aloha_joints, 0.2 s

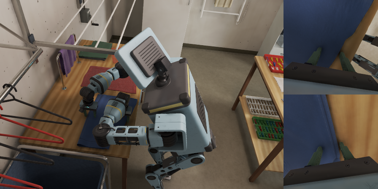R joints 109 14 -89 72 81 -85 -31, 577 -53 799, 0 0 -100, 100 0 0, 56. L joints 106 5 -95 109 75 -89 15, 346 -51 797, 1 0 -100, -100 -1 -1, 59. Torso joints 371. Base. Camera 167 936 1994, 5 -73 -69, -99 -12 6
[1.853, 0.092, -1.660, 1.906, 1.307, -1.551, 0.266, 0.54, 1.898, 0.236, -1.560, 1.261, 1.408, -1.480, -0.535, 0.51, 0.371, 0.000, 0.000, 0.000]

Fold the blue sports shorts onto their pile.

[1.848, 0.092, -1.664, 1.903, 1.301, -1.547, 0.264, 0.54, 1.895, 0.235, -1.561, 1.258, 1.406, -1.477, -0.537, 0.51, 0.371, 0.000, 0.000, 0.000]
